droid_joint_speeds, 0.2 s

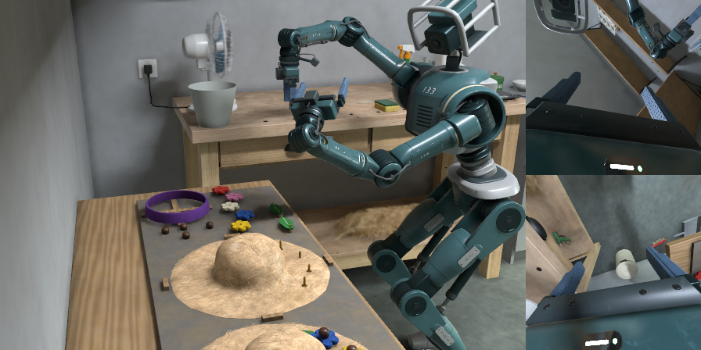R joints 132 22 -124 74 -49 88 -141, 519 -154 202, 0 0 -100, 0 100 0, 110. L joints 64 10 22 57 -53 114 -22, 490 247 334, -40 -80 46, 84 -52 -17, 110. Torso joints 265. Base. Camera 817 1755 639, -10 -93 -34, -99 11 -2

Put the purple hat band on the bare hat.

[-0.01, 0.00, 0.00, 0.01, -0.01, -0.02, 0.00, 0.00, 0.16, 0.61, -1.28, 0.05, -0.26, -0.01, -1.44, 0.00, 0.007, 0.000, 0.000, 0.00]
